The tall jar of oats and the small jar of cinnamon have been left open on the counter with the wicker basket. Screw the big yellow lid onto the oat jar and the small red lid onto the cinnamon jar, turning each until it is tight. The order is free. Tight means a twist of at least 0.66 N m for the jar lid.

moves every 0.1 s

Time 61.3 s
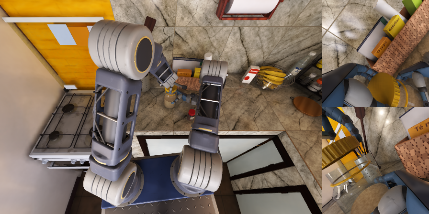C554 R519667390405518473473499596081t513488602i517585606m503579606r490579602e557586354 L520640388502599510482510402066t513501605i520423606m505422605r491464547e485536310

L500505498
L500504498
L500503500
L500502502
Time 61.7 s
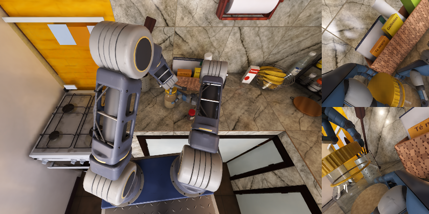C554 R519667390405518473473499596081t513488602i517585606m503579606r490579602e557586354 L520643388502599510482510402066t513501605i520423606m505422605r491464547e485537312

L499502502497500501500
L499502501495500501500
L500501499494500501500e515502497
L499502499495500501500
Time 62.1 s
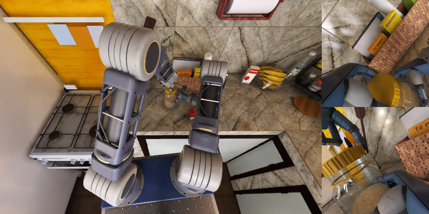C554 R519667390405518473473499596081t513488602i517585606m503579606r490579602e557586354 L520644389501600503482503402066t513501605i520423606m505422605r491464547e489538311

L500502500496500501500e511503499
L501502499
L500503498
hold
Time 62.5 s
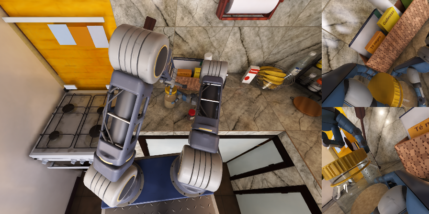C554 R519667390405518473473499596081t513488602i517585606m503579606r490579602e557586354 L520645389500600500482500402066t513501605i520423606m505422605r491464547e493539311

L499501499
hold
hold
L500500499500507500500e491500505
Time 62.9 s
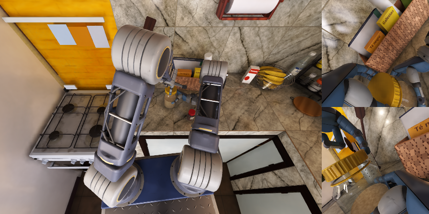C554 R519667390405518473473499596081t513488602i517585606m503579606r490579602e557586354 L520646389500600500482500402066t513501605i520423606m505422605r491464547e494540311

L500500499500514500500e477500511
L499500499500518500500
L499500499500524500500
Ri499493502r500497501 L500500499500531499500e458506520
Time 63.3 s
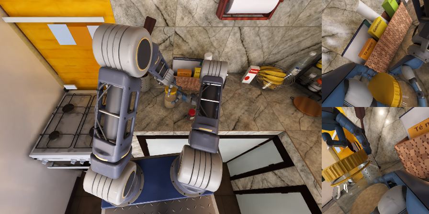C554 R519667390405518473473499596081t513488602i517585606m503579606r490579602e557586354 L520646389499600500456500410066t513501605i520423606m505422605r491464547e482540316

L500500499500538499500e463510520
L501500499500545500500i498508500m501508499
L501500499500548500500
Rr500498500 L501500498499549500500
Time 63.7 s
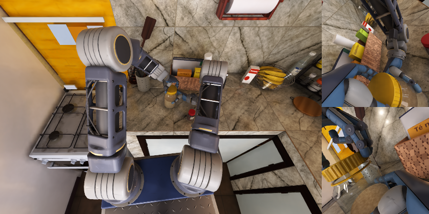C554 R519667390405518473473499596081t513488602i517585606m503579606r490580603e557586354 L521646389500600500416500446066t513502605i520423606m505423605r491464547e470545324

L501500498499549500500e490526526
L501500498500549500500
L500500499500549500500
L501500498500549500500
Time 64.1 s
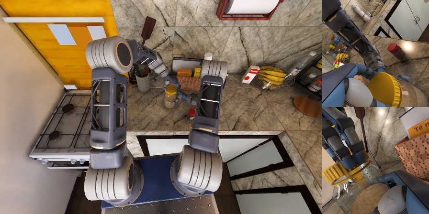C554 R519667390405518473473499596081t513488602i517585605m503579606r490580603e557586354 L520646388500600500403500524066t514502605i519423605m506423605r491464547e467556335

L502500498500549500500
L502500498500549500500
L502500498500547500500
L502500498499544500500t498483501m500507500
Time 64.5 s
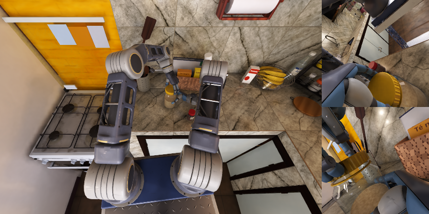C554 R519667390405518473473499596081t513488602i517585606m503579606r490580603e557586353 L520646388500600500436500577066t514502605i520423605m506423605r491464547e474570343

L502500498499537500500
L502500498500529500500t498484501i499507501m500506500
L502500497501518500500t499493501i500503501m500503500
L502500498500508500500t500501500i500499500m501500500
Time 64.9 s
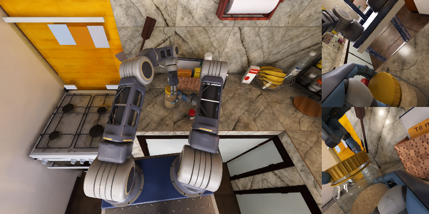C554 R520667390405518473473499596081t512488602i517585606m503579606r490580603e557586353 L520646388500600500481500598067t514502605i520422606m505422605r491464547e482578345

Lt500503500i500498500m500498500
R499499499 Lt500504500i500496500m500496500
L502499498t499506499i500489499m500488500r500501503
Lt499506498r500502505
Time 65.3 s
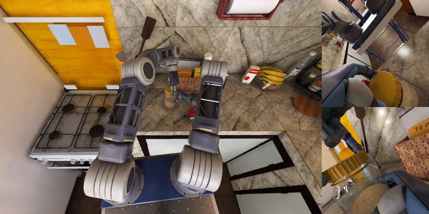C554 R519667390405518473473499596081t513488602i517585606m503579606r490580603e557586353 L520646388500600499483501599077t514507604i520417605m506417606r491464547e483579346

Li500494499m500493500r500502506
Lt499502500r500501505
Lr500500504
hold
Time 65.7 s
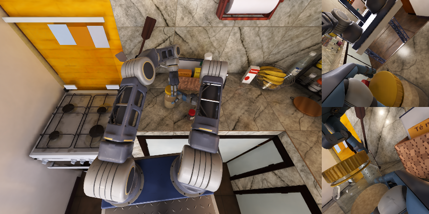C554 R519667390405518473473499596081t512488602i517585606m503579606r490580603e557586354 L521646388500600499483501599081t513511603i520411604m506410605r491466554e483579346

hold
hold
L499499499501490500500
L499499499501477500500e488486496
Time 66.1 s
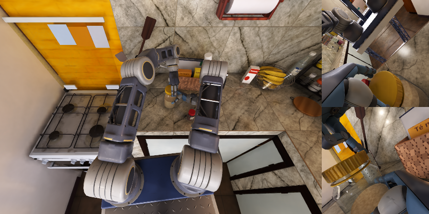C554 R519667390405518473473499596081t513488602i517585606m503579606r490580603e557586353 L521646388500600500478500597081t513511603i520411604m506410605r491466555e481578345

L499499499500464500500
L499499499500454500500
L499498499500448500500
L500498498500447499500
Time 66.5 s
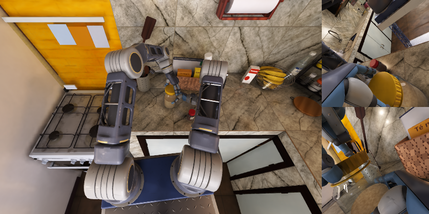C554 R519667390405518473473499596081t512488602i517585606m503579606r490580603e557586353 L520646388499600500423500564081t513511603i520411604m506410606r491466555e472565341

L500499499500447499500
Rt498506501i501493502 L499499499501446500500
L499499499501446500500e498467473
L500499500501447500500
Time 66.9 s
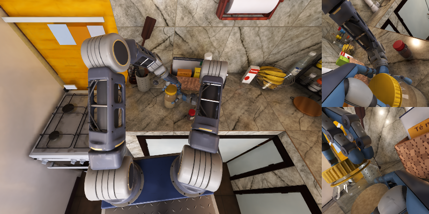C554 R519667390405518473472499596081t512488602i518585606m503579606r490580603e557586353 L520646388500600500401500489081t513511603i520411604m506410606r491466555e466550330

L500499500500447500500
L499499499500447500500
L499499499501452500500
L500499500501459500500
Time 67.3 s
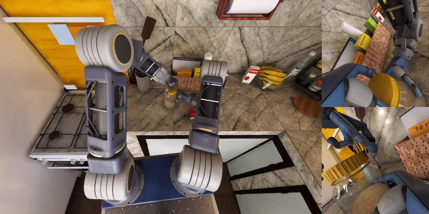C554 R519667390405518473472500596081t512488602i518585606m503579606r490580603e557586354 L520646388500600499431499428081t513511603i520411604m506410606r491466555e473542320

L500499500501464500500t500493502i500505501m500505500e545493481
L500498499501469501500e549496480
L500497499501476501500i500506501
L500498499500487500500i500505500m500504500
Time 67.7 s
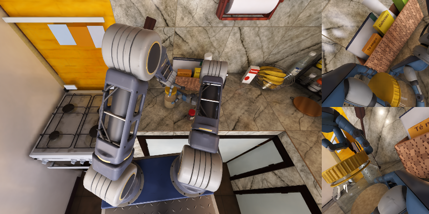C554 R519667390405518473472500596081t512488602i518585606m503579606r490580603e557586354 L520646388500600500478500402077t513505605i520416605m506415605r491466555e490539312

Li500505500m500504500
L500500499i500504500m500504500
Lt500504499i500499500m500505500
Lm500505500
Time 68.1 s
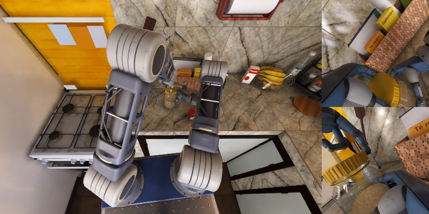C554 R519667390405518473473500596081t512488602i518585606m503579606r490580603e557586354 L520646388500600500482500402073t513504605i520420605m506419605r491466555e492540312

Li500501500m499500500
Rt500506501i499493502m500493500 L500500499t500495502i500505501m500503500
Lt500487503i499508501m500506500r500500497
Lt500483503i499509501m500509500
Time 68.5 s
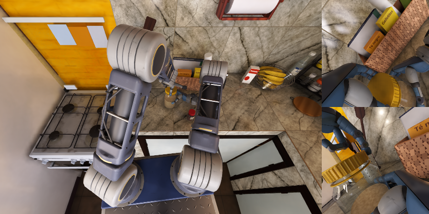C554 R519667390405518473473500596081t512488601i517585606m503579606r490580603e557586354 L520646388500600500482500402072t513505605i520421606m505420605r491466555e492540312

Lt500486502
Lt500485502i500510500m500509499r500500498
Rt499507502i500492502 Lt500485502r500500498
Rt499519503i500484502m500488499r500495500 Lt501470500i499517499m500516498r500500498
Rt500533503i500476503m500484499r501493500 Lt502456496i498523498m500522496r500500498
L500499499500506500500r500499498
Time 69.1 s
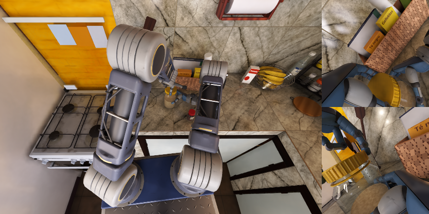C554 R519667390405518473473499596079t513489602i517583606m503579606r490580603e557586354 L520646388500600500482500402066t513500606i520423605m505421605r491466550e492540312

Rt500533502m500483498r500492501 L500500499500516500500t502456495i498524498m500524496r500499498
Ri499476502 L500500499500525500500r500499498e461502518
Rt500532502 L500500499501532500500t503457495
Rr500493500 L500500499500537500500
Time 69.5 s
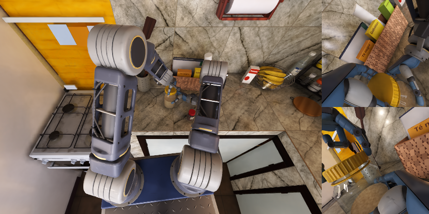C554 R519667390405518473473499596079t513490603i517583606m503580606r490580603e557586354 L520646389500600500450500413065t512500606i521423605m505422605r491465548e478541318

L500499499500542500500r500499499e464513520
L501500498500546499500
L500500499499546499500
L500499499499546500500
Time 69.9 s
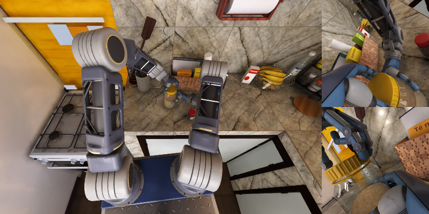C554 R520667390405518473473499596079t513490603i517583606m503580606r489581603e557586354 L520646389500600500408500462065t512500606i521424605m505422605r491464547e465547327

L501500499500545500500e499524522
L501500499500541500500
Rt498530501m500481498r501491501 L501500498500535500500
L502500498500528500500
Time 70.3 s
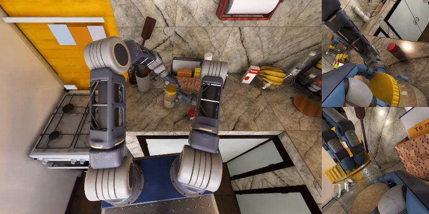C554 R519667390405518473473499596079t513490603i517583606m503580606r490581603e557586354 L520647388500600500402500521065t514501606i521424605m505423605r491464547e465557335

L502499499500524500500
R499499499499500499500 L502499499500521500500
L502500498500519500500
L503500498500517500500
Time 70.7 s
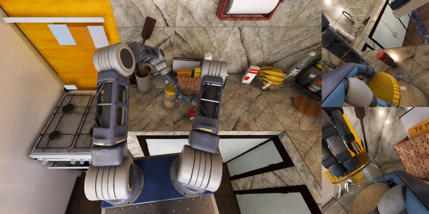C554 R519667390405518474473499596079t513491603i517584606m503581606r490581603e557586353 L520647388500600500414500551065t516501606i520424605m505423605r491464547e467563339

L503499498500516500500
L503500498500515500500t498456495m500521496
L503500498500514500500
L503499498500511500500t493456495
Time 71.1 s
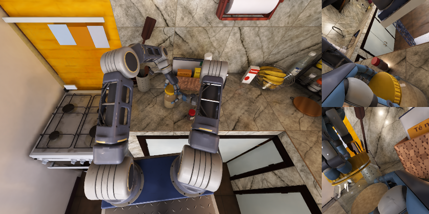C554 R519667390405518474474499596079t513491603i517584606m503581606r490581603e557586353 L520647389500600500427500568064t521501606i519424605m504424605r491464547e470568342

hold
Lt488456494
L502499497500502500500t486456494
hold
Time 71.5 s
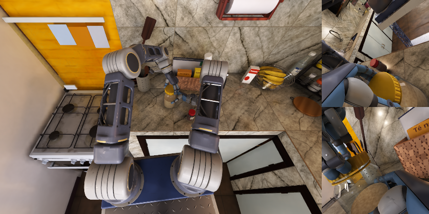C554 R519667390405518475474499597079t513491603i517584606m503581606r490581603e557586353 L520647389500600500430500571064t521500606i519423605m503424605r491464547e470569343

L503499498500505500500t485456494m503520496
L503499498500509500500
L503499497500512500500t483456493i501524498
L503499497500512500500
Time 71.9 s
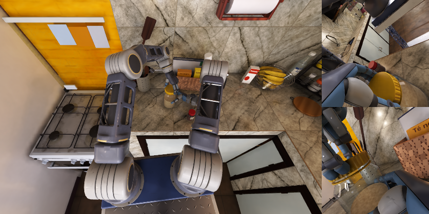C554 R519667390405518476476499597079t513491603i517584606m503581606r490581603e557586353 L520647389500600499437501577064t521501606i518423605m503424605r491464547e472570343

L503499497500511500500t481456493
Rt497530501i501477503r500492501 Lt479456492
hold
L502500496
hold
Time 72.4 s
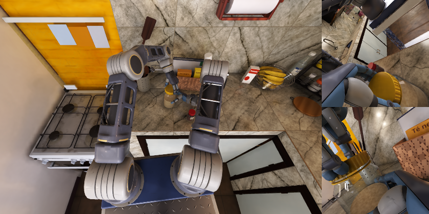C554 R519667390404518477477499597080t514491603i517586605m503581606r490581603e557585353 L520647389500600499440501580064t521501606i519424605m503424605r491464547e473572344

hold
L502500498500497500500
L501500498500490500500t488463497i500517500m503516498
L500501498501487500500t495489501i500506500m502505500
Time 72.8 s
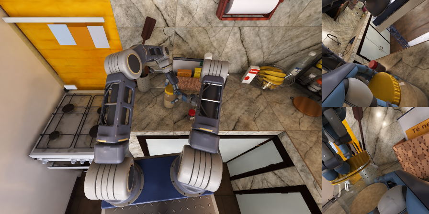C554 R519667390404518477476499597080t513490603i517586605m503581606r490581603e557585353 L519647389500600499432501573064t517501606i519424605m503424605r491464547e471570343

L500501499501488500500t503501500i499499500m499500500
L501501500500493500500t503503500i499497500m499498500
L502500500t503504499i499495500m499496500
Lt497506499i499491500m500487500r500501504
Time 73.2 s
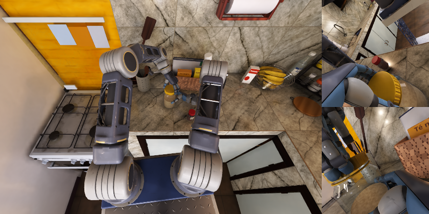C554 R519667390405518473473500596080t512491603i518585606m503581606r490581603e557586354 L519647389500600499423501564072t520505605i519420605m503421605r491464547e469567342

L501499499501499500500t494506498m501488500r500502505
R500499499 L500499499501489500500t493505499i501494499m502492500r500502506
L500499499500477500500r500501505
L500499498500466500500m501501500e492476484
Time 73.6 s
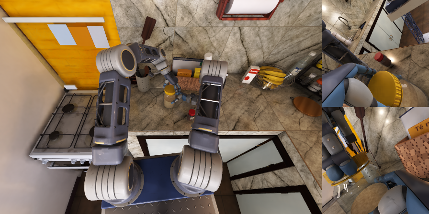C554 R519667390405518473473500596080t512491603i518585606m503581606r490581603e557586353 L520647389500600500414500551081t514510603i519411604m505410605r491466553e467564340

L500498498500458500500r500500502
L500498499500455500500
L499499499500454500500
L499499499501454500500
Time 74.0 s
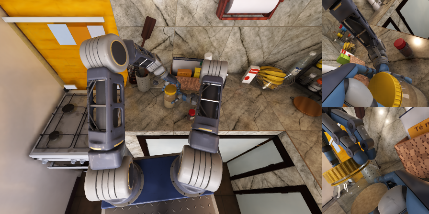C554 R519667390405518473473500596080t512491603i518585606m503581606r490581603e557586353 L520647389500600499401500487081t513511603i520411604m505411605r491466555e464551331

Rt499531501i499474502r500493501 L500499499501455500500
L500499499501455500500
L500499500501455500500
Ri500478502m501480498 L500498500500458500500
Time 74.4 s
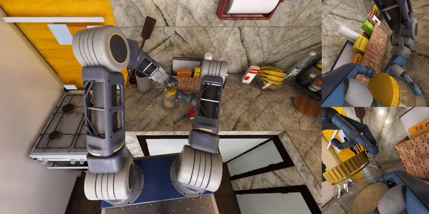C554 R519667390405518473473500596078t512491603i517583606m503581606r490581603e557586353 L520647389500600500425500434081t513511603i520411604m505411605r491466555e470543322

L500499499500462500500
L500499499501468500500e545494481
L500499499501476501500
L499498499500486501500e531500488
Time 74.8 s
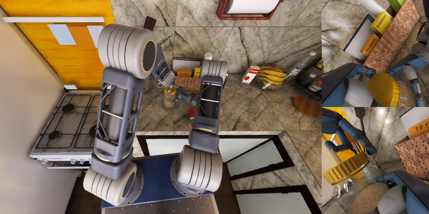C554 R519667390405518473473500596078t512491603i518583606m504581606r490582603e557586353 L519647389500600500470500405081t513511603i520411604m505411605r491466555e489540314

Le510500496
Le501500501
Lt499492501i500505501m500504500e501501501
Lt499490501i500507501m500505500e500501500
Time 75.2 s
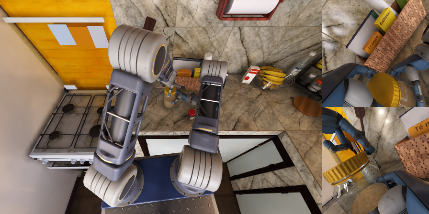C554 R519668390405518473473500596078t512491603i518583606m504581606r490582603e557586354 L520647389500600500477500403081t513509603i520412605m505411605r491466555e492540313

Li500507501e500501500
Rt500530501m500480498 Lt500493500i500505500m500505500e500500501
Lt500499501i500505500m500505500e500500501
Li500504500e500501501
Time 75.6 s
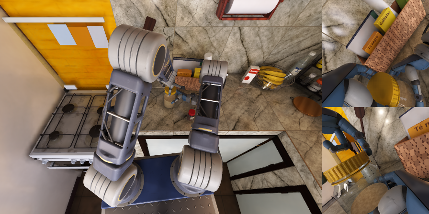C554 R519667390405518473473500596078t513491603i518583606m504581606r490582603e557586354 L520647389500600500477500403070t512502604i520420605m505418605r491466555e492540312

Li500499500m501505500e500501500
Lt501500500m501505500
Li500501500m501500500
Lt500484502i500509501m500507500r500500499
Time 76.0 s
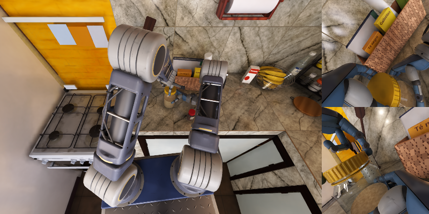C554 R519667390405518473473500596078t513491603i518583606m504581606r490582603e557586354 L519647389500600500477500403071t513504604i520420605m506420605r491466555e492540312

Lt501466499i499518500m499515498r500500498
Lt502452493i499524499m499523496
Lr500500498
Li498524498m500523496r500500498
Lt503455492r500500498
Lr500500498
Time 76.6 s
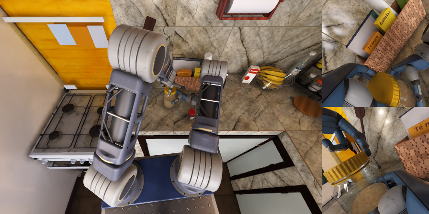C554 R519667390405518473473500596078t513491603i518583606m504581606r490582603e557586354 L519647389500600500477499403065t512500605i520423606m504421605r491466551e492540312

hold
Rt500525502i499482502m500484499r500494501 Lr500500498
Rt500509502i500493502m500494500r500498500
Rt500499500i500501500m500501500r500501500
Rt500497500i500502500m500503500r500503500 Lr500499498
Rt500496499i500501499m500505500r500505500
Rt501492496i500513493m500517494r500516494
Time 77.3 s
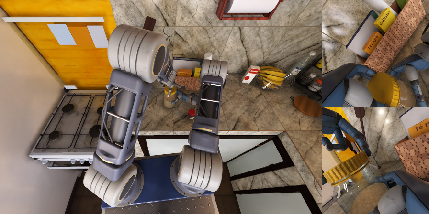C554 R519667390405518473473500596081t512485602i518588605m504584606r490585603e557586354 L519647389500600500477500403065t512500605i520423606m504421605r491465548e492540312

Rt500489493i500517489m500516493r500513495
Rt501490492i500513492r500509495 Lr500499499
Rt498497497i500504497r500506496
Rt499502501i500499501
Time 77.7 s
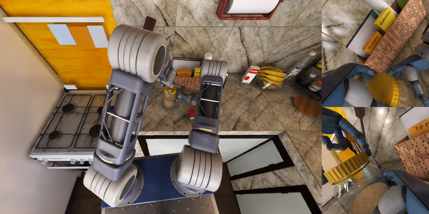C554 R519667390405518473473500596081t513475595i518602596m504599600r490597598e557586353 L519647389500600500477500403065t512500605i520423606m504421605r491465547e492540312

Rt500503502i500498502
Rt501502501
R501499499
R506498501
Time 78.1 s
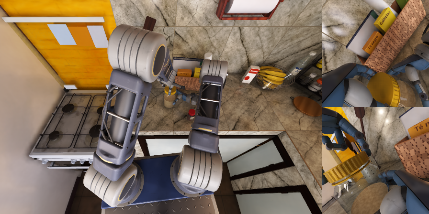C554 R519667390405518473473500596081t512478597i518601598m504600599r490601596e557586353 L519647389500600500477500403065t512500605i520423605m504421605r491464547e492540312

R514496503
R525494506
R533492508
R539488508501501497500 L499494500e494498500
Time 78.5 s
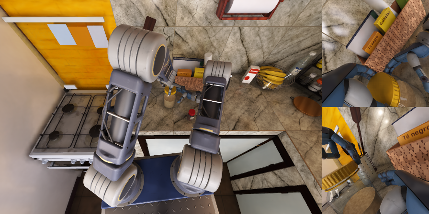C554 R529665393405518473473500596081t512478597i518600598m504600599r490601596e561586352 L519647389500600500477500403065t512500605i520423605m504421605r491464547e492540312

R541484505502503493500 L497489501501500500500e492496499
R540479502503505489500 L493487507502499500500e486497502
R538477499503507486500 L489487512501498500500e478500509
R533479498503507486500 L483491521500497499500e473505516
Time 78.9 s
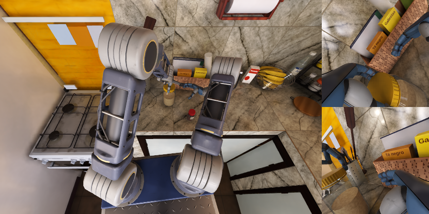C554 R545659395407531479478500598081t512478597i518600598m504600599r490601596e565577347 L518644391500600501478500402065t512500605i520423605m504421605r491464547e486539314

R527481497502505488500 L480494526500497499500e472509521
R519486497502504491500 L480497530500496500500e473513523
R513491498501503494500 L481496532501496500500e476515523
R507495499 L483496534501496500500
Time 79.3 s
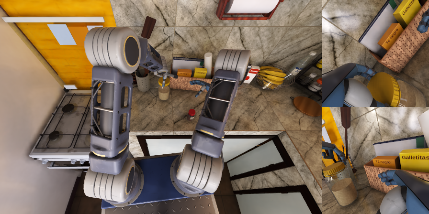C554 R557652394412547488486500599081t512478597i518600598m504600599r490601596e565569343 L509643405500600500484500401065t512500605i520423606m504421605r491464547e475544323

L485496536501496500500
L488497537500496500500
L491497537500496500500
L495497537501497500500
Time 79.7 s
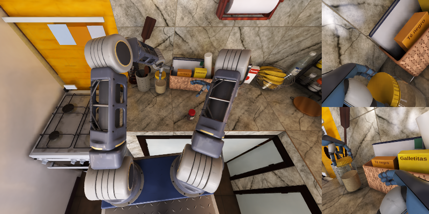C554 R557652394413547488486501599081t512478597i518600598m504600599r490601596e565568343 L504642420500600500489500401065t512500605i520423606m504421605r491464547e467554333

L498497536501497500500
L502497535501497500500
L504496535501497500500
L506497534501497500500
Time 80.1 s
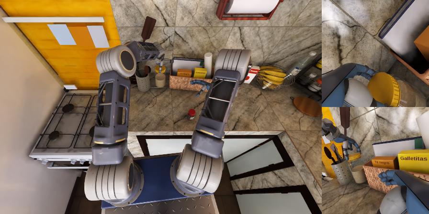C554 R557652394413547488486501599081t512478597i518600598m504600599r490601596e565568343 L504643438500600500495500400065t512500605i520423606m504421605r491464547e467568342

L506498531501497500500
L505500523501497500500
L503502515
L502504508
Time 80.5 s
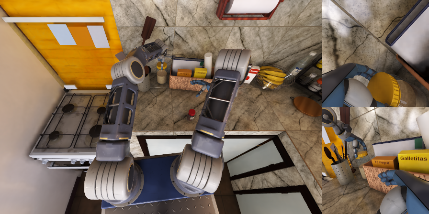C554 R557652394413547488486501599081t512478597i518600598m504600599r490601596e565568343 L506645448500600500498500400065t512500605i520423605m504421605r491464547e473582348

L501505504
L501502502
hold
hold
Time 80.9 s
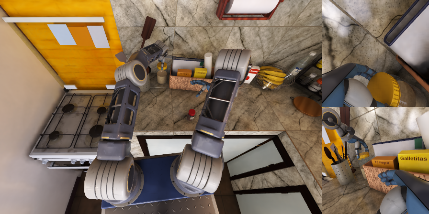C554 R557652394413547488486501599081t512478597i518600598m504600599r490601596e565568343 L507647450500600501498501400065t512500605i520423605m504421605r491464547e474586349

hold
L500496499
hold
hold
L499497498
